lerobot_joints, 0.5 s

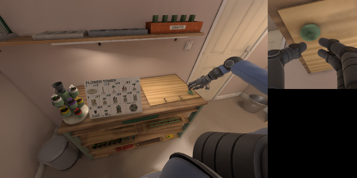R joints 121 108 -113 100 -72 -7 17, 531 -873 70, 44 -3 -90, 41 90 17, 26, tips 0 -25 176, 15 24 178, -15 24 178. Torso joints 601. Base. Head -25 39. Camera 129 -46 647, 70 -32 -63, -42 -91 -1
{"j1.pos": 121.4, "j2.pos": 107.8, "j3.pos": -113.2, "j4.pos": 99.6, "j5.pos": -72.2, "j6.pos": -6.7, "j7.pos": 17.3, "grip.pos": 17, "thumb_x.pos": 0.0, "thumb_y.pos": -24.9, "thumb_z.pos": 176.1, "index_x.pos": 15.2, "index_y.pos": 23.7, "index_z.pos": 177.9, "middle_x.pos": -15.2, "middle_y.pos": 24.3, "middle_z.pos": 177.7, "t1.pos": 600.7, "forward.pos": 0.0, "left.pos": 0.0, "turn_left.pos": 0.0, "pan.pos": -25.0, "tilt.pos": 39.1}

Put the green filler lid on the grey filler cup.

{"j1.pos": 120.7, "j2.pos": 107.9, "j3.pos": -115.7, "j4.pos": 99.5, "j5.pos": -68.9, "j6.pos": -7.1, "j7.pos": 17.3, "grip.pos": 15, "thumb_x.pos": 0.0, "thumb_y.pos": -22.0, "thumb_z.pos": 175.4, "index_x.pos": 15.2, "index_y.pos": 21.5, "index_z.pos": 177.7, "middle_x.pos": -15.2, "middle_y.pos": 22.0, "middle_z.pos": 177.5, "t1.pos": 600.6, "forward.pos": 0.1, "left.pos": 0.0, "turn_left.pos": 0.0, "pan.pos": -24.9, "tilt.pos": 39.1}
